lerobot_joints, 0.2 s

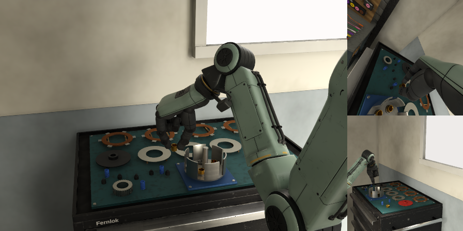R joints 3 13 122 32 -103 -49, 565 84 98, 19 -3 -98, 51 85 7, 3, tips 20 39 149, 22 69 150, 8 53 80, -13 49 71. Torso joints 747. Base. Camera -142 362 476, 87 -34 -37, -37 -93 0
{"j1.pos": 3.4, "j2.pos": 12.8, "j3.pos": 122.0, "j4.pos": 31.8, "j5.pos": -102.6, "j6.pos": -49.3, "grip.pos": 3, "thumb_x.pos": 19.8, "thumb_y.pos": 39.0, "thumb_z.pos": 148.9, "index_x.pos": 21.5, "index_y.pos": 69.5, "index_z.pos": 150.4, "middle_x.pos": 8.1, "middle_y.pos": 52.7, "middle_z.pos": 80.1, "ring_x.pos": -13.3, "ring_y.pos": 49.5, "ring_z.pos": 71.4, "t1.pos": 747.3, "forward.pos": 0.0, "left.pos": 0.0, "turn_left.pos": 0.0}

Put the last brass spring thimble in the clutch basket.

{"j1.pos": 11.2, "j2.pos": 16.6, "j3.pos": 118.3, "j4.pos": 39.7, "j5.pos": -108.5, "j6.pos": -58.0, "grip.pos": 0, "thumb_x.pos": 20.5, "thumb_y.pos": 44.0, "thumb_z.pos": 147.7, "index_x.pos": 22.3, "index_y.pos": 64.4, "index_z.pos": 148.9, "middle_x.pos": 8.1, "middle_y.pos": 52.6, "middle_z.pos": 80.7, "ring_x.pos": -13.2, "ring_y.pos": 49.0, "ring_z.pos": 72.0, "t1.pos": 747.2, "forward.pos": 0.0, "left.pos": 0.0, "turn_left.pos": 0.0}
